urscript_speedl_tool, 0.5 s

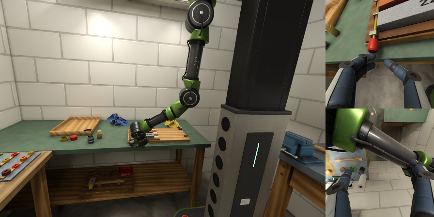R 684 -307 1000, 5 99 9, -28 -7 96, 126, tips 0 -75 146, 12 74 147, -12 74 147. L -161 498 937, -43 65 63, 89 42 18, 18, tips 0 18 145, 12 -17 147, -12 -17 146. Base. Camera 1282, 1 23 97, 100 -6 0

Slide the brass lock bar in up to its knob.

speedl(in_tool([0.000, -0.001, 0.000, 0.00, 0.00, 0.00]), a=5) # right
rq_move(0) # right
set_thumb([0.000, 0.000, 0.000]) # right
set_index([0.000, 0.000, 0.000]) # right
set_middle([0.000, 0.000, 0.000]) # right
speedl(in_tool([0.007, 0.001, 0.008, 0.00, 0.00, 0.00]), a=5) # left
rq_move(220) # left
set_thumb([0.000, 0.000, 0.000]) # left
set_index([0.000, 0.000, 0.000]) # left
set_middle([0.000, 0.000, 0.000]) # left
set_base([0.000, 0.000, 0.000])
